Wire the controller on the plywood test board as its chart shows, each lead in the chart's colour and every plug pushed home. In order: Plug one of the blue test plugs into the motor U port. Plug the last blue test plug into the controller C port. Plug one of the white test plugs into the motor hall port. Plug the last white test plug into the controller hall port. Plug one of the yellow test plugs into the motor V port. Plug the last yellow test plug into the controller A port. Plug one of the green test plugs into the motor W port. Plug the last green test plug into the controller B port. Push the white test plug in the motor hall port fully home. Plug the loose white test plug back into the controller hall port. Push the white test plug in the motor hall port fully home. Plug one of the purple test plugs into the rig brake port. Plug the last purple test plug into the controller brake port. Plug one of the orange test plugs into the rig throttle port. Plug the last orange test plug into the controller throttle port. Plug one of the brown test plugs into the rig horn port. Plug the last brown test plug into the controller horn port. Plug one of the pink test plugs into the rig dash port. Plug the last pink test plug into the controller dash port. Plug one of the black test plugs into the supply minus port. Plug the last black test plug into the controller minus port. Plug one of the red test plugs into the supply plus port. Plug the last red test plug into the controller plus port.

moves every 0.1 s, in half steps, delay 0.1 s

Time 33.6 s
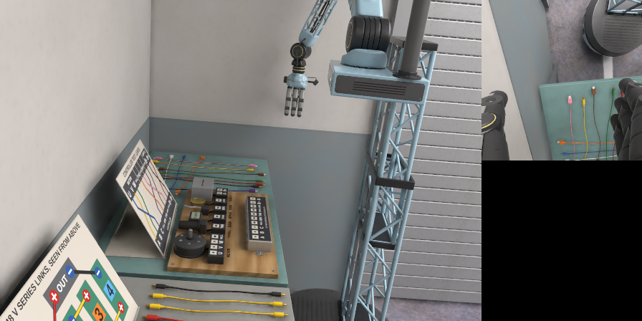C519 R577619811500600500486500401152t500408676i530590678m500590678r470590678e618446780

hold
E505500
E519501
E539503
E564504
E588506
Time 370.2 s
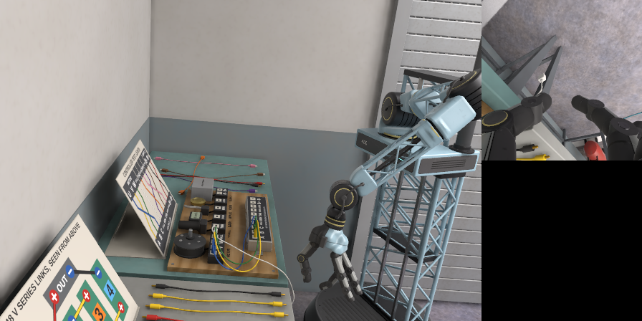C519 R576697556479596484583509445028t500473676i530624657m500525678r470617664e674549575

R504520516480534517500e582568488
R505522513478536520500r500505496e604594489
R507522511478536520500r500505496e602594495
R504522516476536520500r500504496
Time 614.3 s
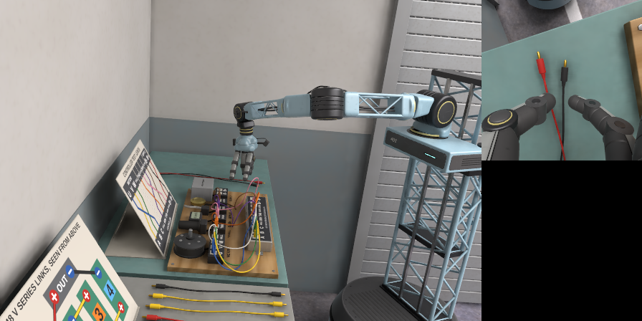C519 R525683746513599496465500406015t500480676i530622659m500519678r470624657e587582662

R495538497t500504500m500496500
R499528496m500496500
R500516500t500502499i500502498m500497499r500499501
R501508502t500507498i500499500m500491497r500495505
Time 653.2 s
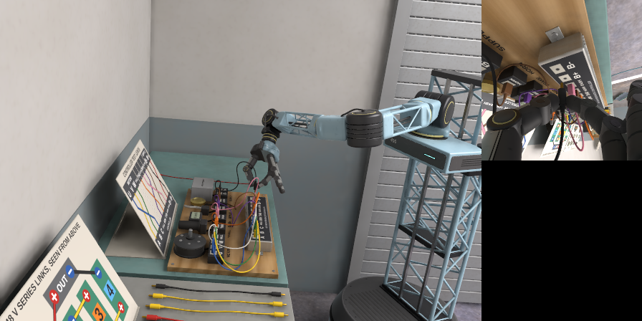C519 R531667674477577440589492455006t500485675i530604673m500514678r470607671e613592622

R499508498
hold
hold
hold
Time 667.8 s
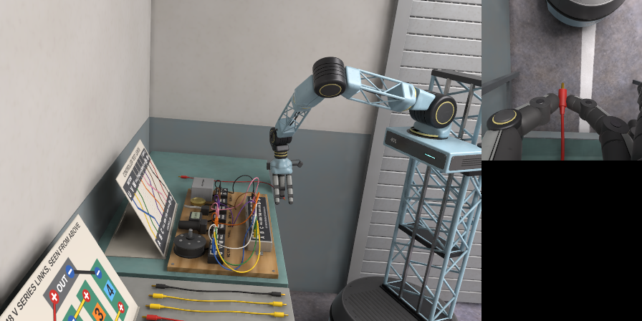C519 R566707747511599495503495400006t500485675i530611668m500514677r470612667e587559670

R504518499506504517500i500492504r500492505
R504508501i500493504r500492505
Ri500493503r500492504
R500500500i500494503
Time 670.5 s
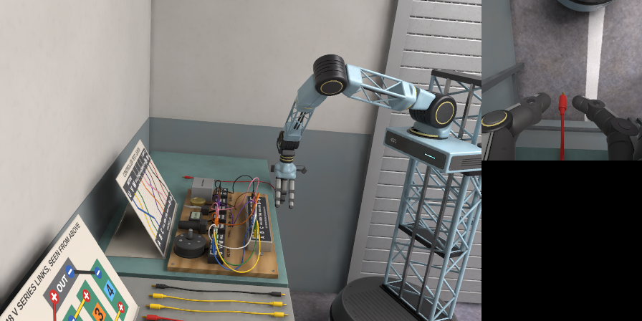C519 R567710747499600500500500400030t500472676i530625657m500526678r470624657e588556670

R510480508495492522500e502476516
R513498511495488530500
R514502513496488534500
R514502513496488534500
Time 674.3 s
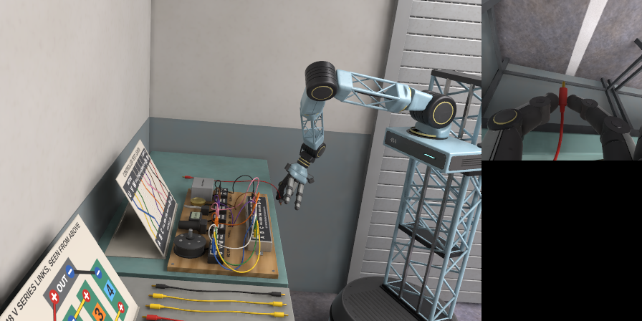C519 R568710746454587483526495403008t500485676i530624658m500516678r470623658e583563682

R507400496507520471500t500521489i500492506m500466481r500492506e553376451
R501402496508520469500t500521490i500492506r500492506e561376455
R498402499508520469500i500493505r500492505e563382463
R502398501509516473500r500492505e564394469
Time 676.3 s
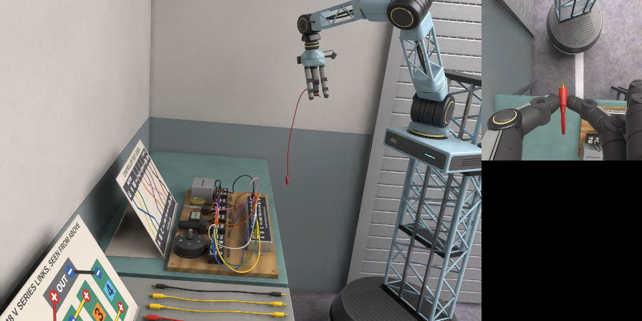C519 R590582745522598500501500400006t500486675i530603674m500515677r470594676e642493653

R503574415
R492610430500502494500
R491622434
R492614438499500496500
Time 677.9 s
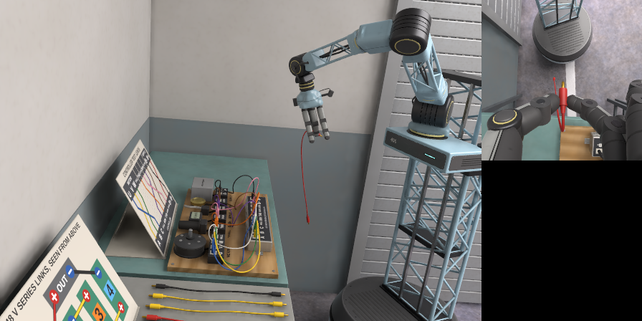C519 R589620714531595500501500400006t500486675i530603674m500515677r470594676e638513631

hold
hold
hold
hold
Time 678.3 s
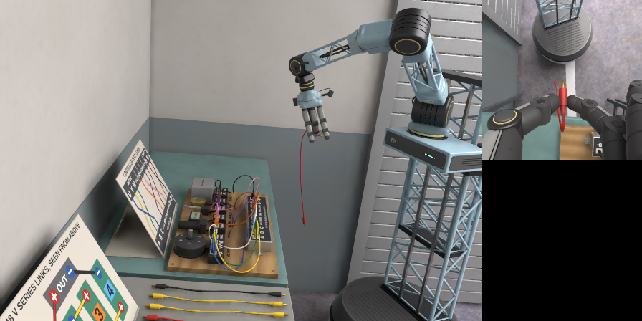C519 R589620714531595500501500400006t500486675i530603674m500515677r470594676e638512632

hold
Rt500520491m500465481
hold
hold
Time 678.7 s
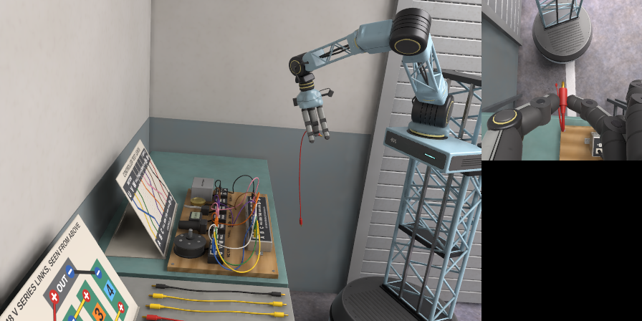C519 R589620714531595500501500400006t500486675i530603674m500515677r470594676e638512632

hold
hold
hold
hold
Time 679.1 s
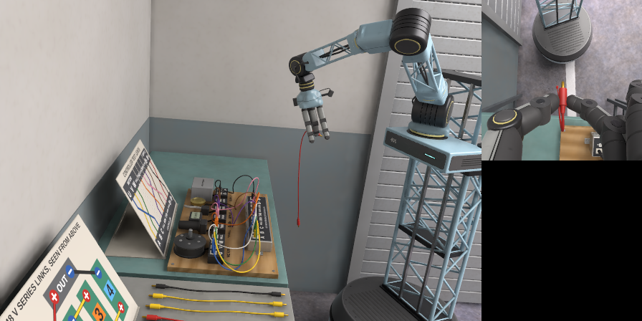C519 R589620714531595500501500400006t500486675i530603674m500515677r470594676e638512632

hold
hold
hold
hold
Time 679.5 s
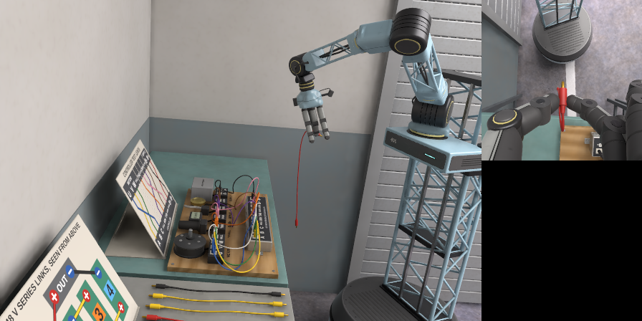C519 R589620714531595500501500400006t500486675i530603674m500515677r470594676e638512632

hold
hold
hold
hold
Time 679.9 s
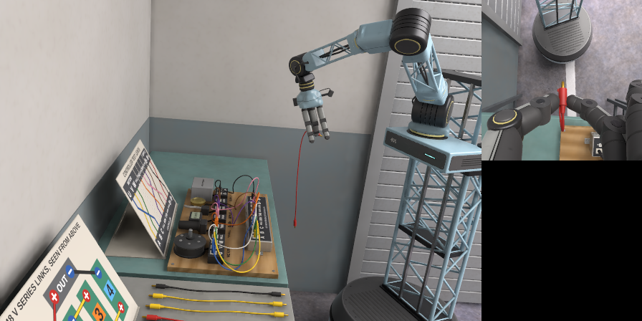C519 R589620714531595500501500400006t500486675i530603674m500515677r470594676e638512632

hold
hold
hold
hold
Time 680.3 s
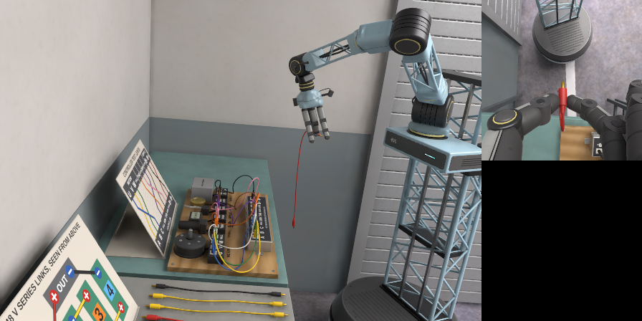C519 R589620714531595500501500400006t500486675i530603674m500515677r470594676e638512632

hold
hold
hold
R481508497498496507500
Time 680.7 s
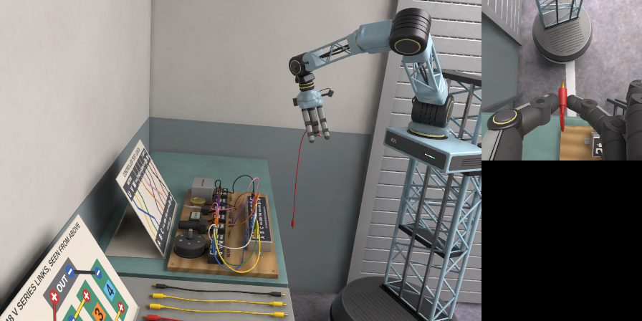C519 R589620714531595500501500400006t500486675i530603674m500515677r470594676e638512632

R459518492498492515500
R435528488498488523500
R419538484497484530500
R402544482495480536500
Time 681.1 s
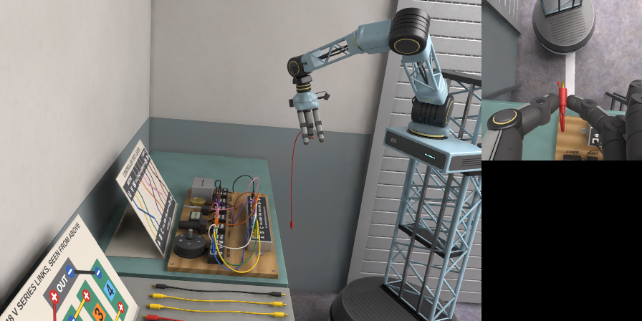C519 R581624712522598500506499400006t500486675i530603674m500515677r470594676e638512632

R392548481494480541500
R387550478492482541500
R385550478490486542500
R385548480491490544500
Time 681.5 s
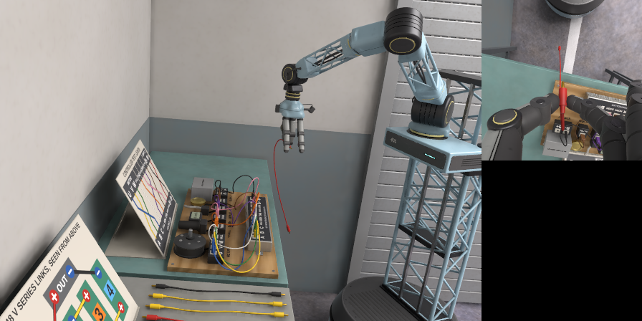C519 R558634708496600498520498402006t500486675i530603674m500515677r470594676e633513636

R385546480489492544500
R387546480486494543500
R385548480486494543500
R383548481486494543500e442544530
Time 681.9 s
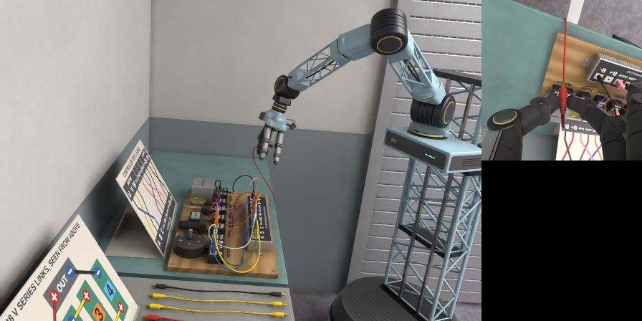C519 R533645704469594489527497404006t500486675i530603674m500515677r470594676e623515645

R385550478486496543500e437564519
R387554478486496541500e435580513
R397560484487496538500
R429570490491496529500
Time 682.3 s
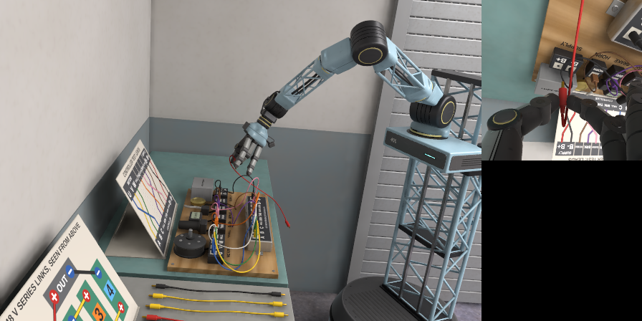C519 R510654699447582480530497405006t500486675i530603674m500515677r470594676e610527650

R463574493496498517500
R486564495t500521489m500466482
R498548501499500504500
R500526500
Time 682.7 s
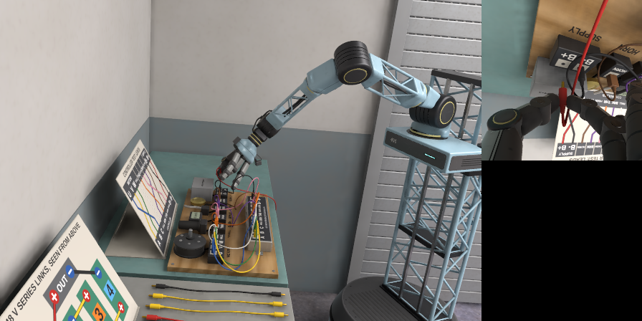C519 R497670697435572475533497406006t500486675i530603674m500515677r470594676e601543651

hold
hold
R502500499
hold
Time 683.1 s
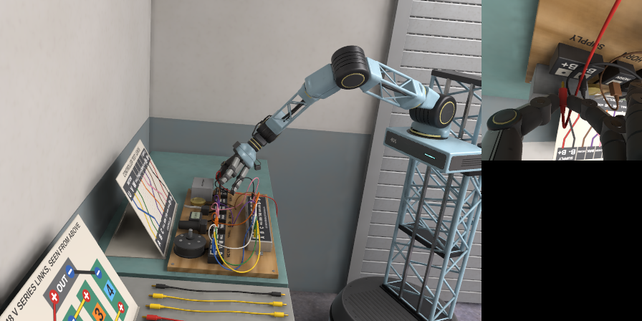C519 R497673697434571475533497406006t500486675i530603674m500515677r470594676e600546651

hold
hold
hold
hold
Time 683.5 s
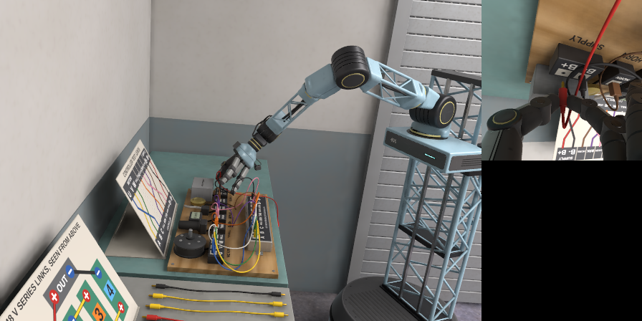C519 R497673697434571475533497406006t500486675i530603674m500515677r470594676e600546651

hold
hold
hold
hold
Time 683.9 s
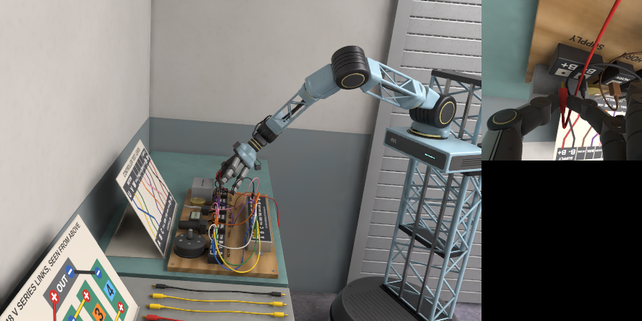C519 R497673697434571475533497406006t500486675i530603674m500515677r470594676e600546651

R501506502496500499500
R501512504491500498500
R501516504491500498500
R501514502
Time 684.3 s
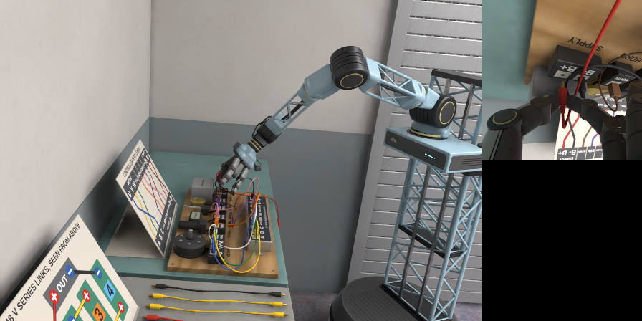C519 R497675697435571473533494406006t500486675i530603674m500515677r470594676e599547652

R502512499
R500510500
R501510502e497512497
R500508500e498514494
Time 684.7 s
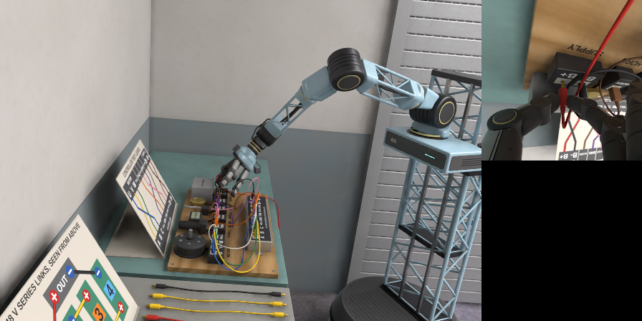C519 R497677698435570471533492406006t500486675i530603674m500515677r470594676e597549654

R500506500e499506498
R500504500e499502502
Re500500500
hold
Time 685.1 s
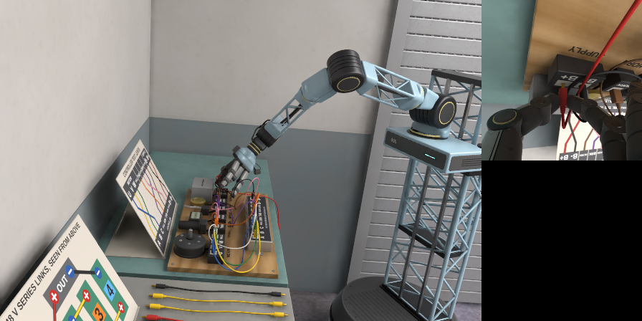C519 R497678698435570471533492406006t500486675i530603674m500515677r470594676e597550653

hold
R500510500
R500518500
R500522500
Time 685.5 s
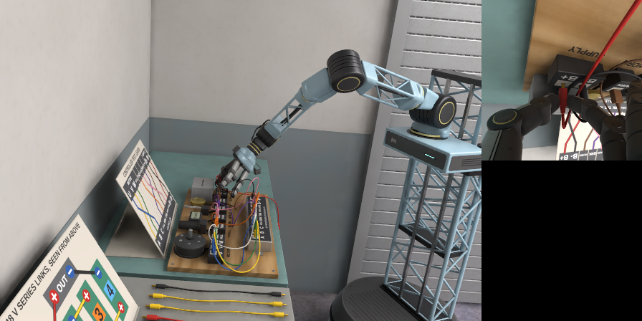C519 R497678698435570471533492406006t500486675i530603674m500515677r470594676e597550653

R500522500
R500524500499500498500
R500526500
hold
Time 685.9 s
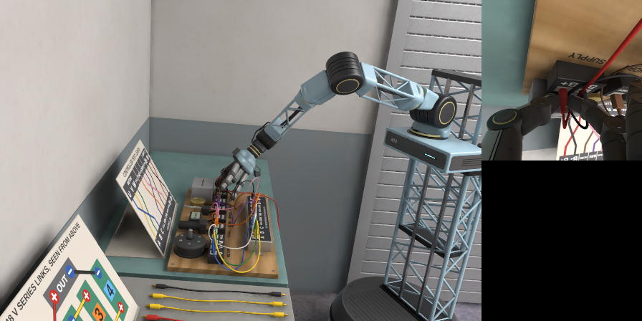C519 R497681698435570471533492406006t500486674i530603674m500515677r470594676e596552654

R500520500
hold
hold
R500508500
R500498500
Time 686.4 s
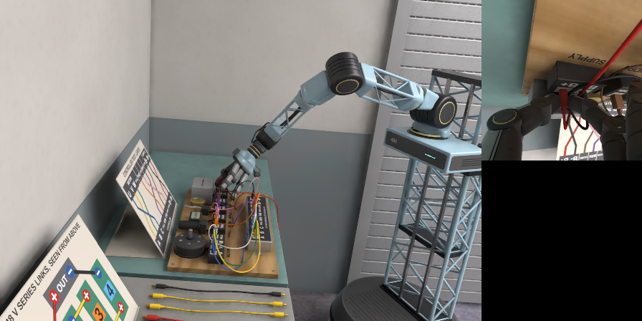C519 R497681698435570471533492406005t500487674i530603674m500516677r470594676e596552654

R500496500
R500492500
hold
hold
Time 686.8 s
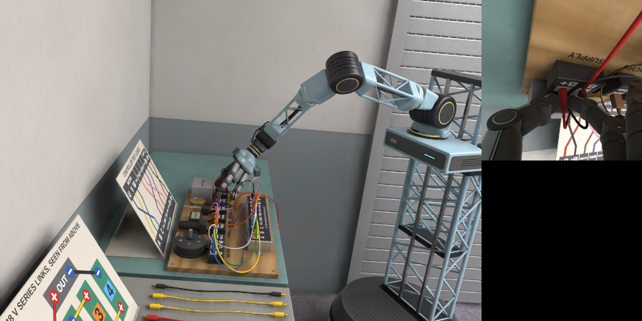C519 R497680697435571471533492406006t500486674i530603674m500515677r470594676e596551654

hold
R499496502
R501498502
R501498502
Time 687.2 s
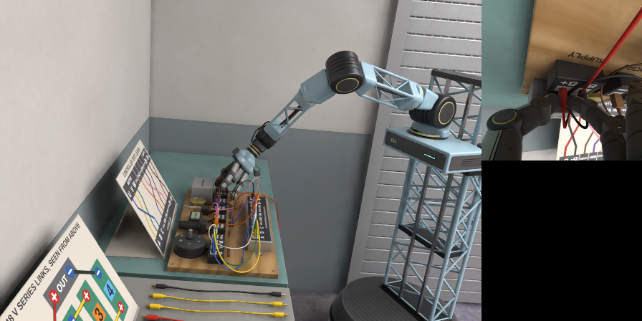C519 R497680697435571471533492406006t500486674i530603674m500516677r470594676e596551654

R501500502
hold
hold
Rt500488500m500503500
Rt500490498m500505500
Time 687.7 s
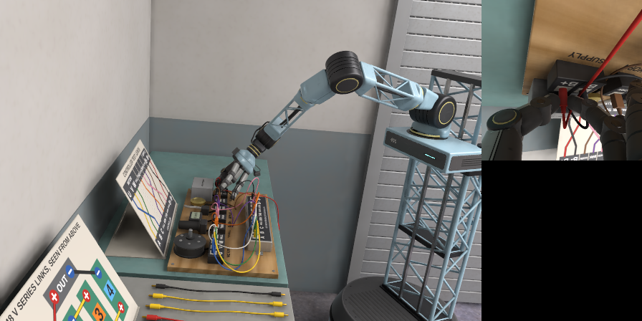C519 R497680697435570471533492406006t500486674i530603674m500516677r470594676e596551654

Rt500492497m500507500
Rt500492499m500506500
Rt500498501m500501500
Rt500500502m500497500
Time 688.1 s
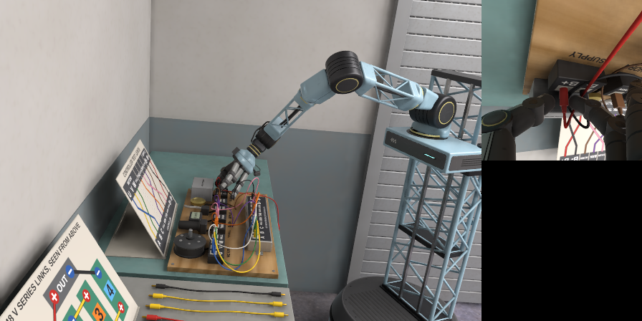C519 R497680698435570471533492406020t500477672i530603674m500521677r470594676e596551654

Rt500502502m500495500
Rt500501502m500497501
hold
Rm500498501
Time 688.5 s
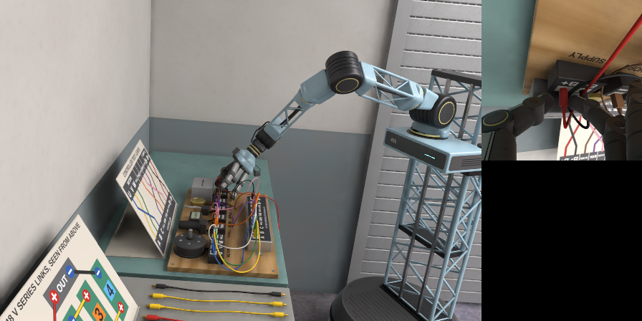C519 R497680698435570471533492406018t500477674i530603674m500519678r470594676e596551654

Rm500497500
Rm500497499
R502496501m500497498
R512484505m500498497
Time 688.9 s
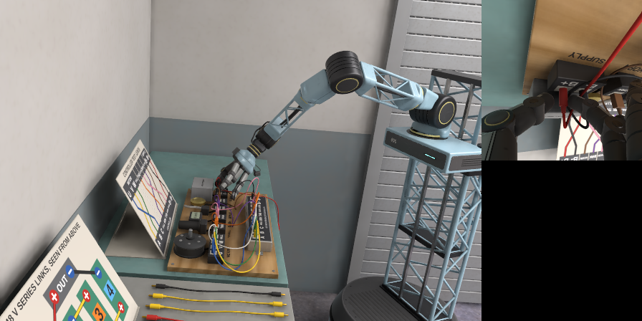C519 R497680698435570471533492406018t500477675i530603674m500518679r470594676e596551654

R524466514
R538450536m500499498e513460503
R549442551m500501500
R568446557503500495500t500499501m500502502
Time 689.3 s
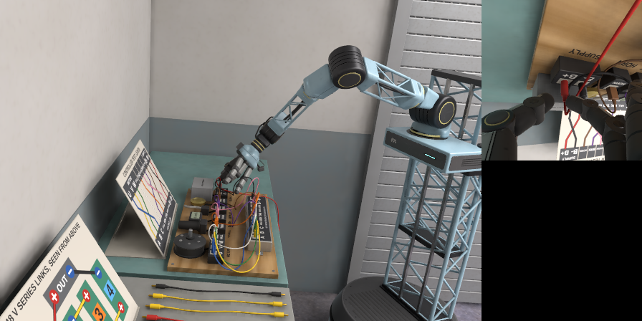C519 R502674701435570471533492406016t500477675i530603674m500516676r470594676e598546654

R588454552504498493500m500502502
R608474532507498488500
R620496510510498483500e536462472
R626506498511498480500e539470461
